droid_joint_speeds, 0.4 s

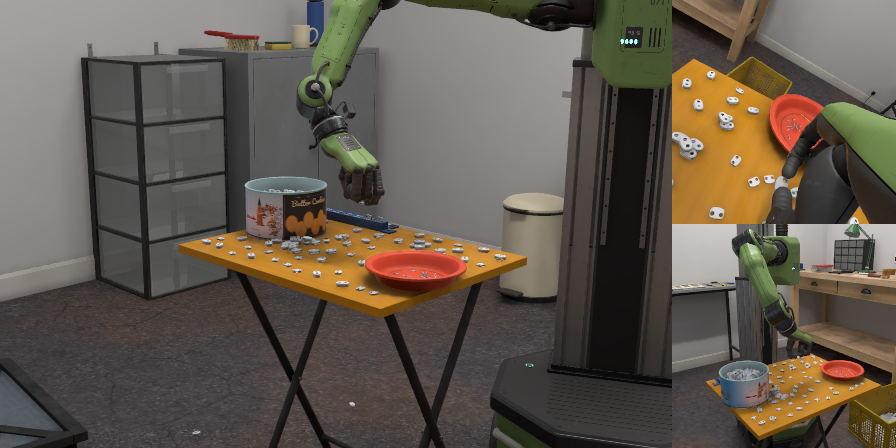R joints -58 109 78 47 63, 377 -470 91, -7 5 -100, 55 84 0, 4, tips 18 33 107, 19 59 108, 7 45 65, -10 43 57. Torso joints 544. Base. Camera 1883 -45 444, -93 -29 -24, -30 95 1

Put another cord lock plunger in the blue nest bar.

[0.00, 0.00, 0.00, 0.00, 0.00, 1.00, 0.000, 0.000, 0.000, 0.000, 0.000, 0.000, 0.000, 0.000, 0.000, 0.000, 0.000, 0.000, 0.011, 0.000, 0.000, 0.000]
